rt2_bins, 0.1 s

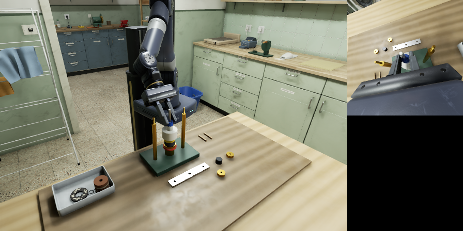R 415 -348 995, 69 -15 -71, -21 -98 0, 23. Base. Camera 849 -804 1360, -59 65 -48, 73 68 1

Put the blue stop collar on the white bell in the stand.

0 128 128 128 128 128 128 167 128 128 128
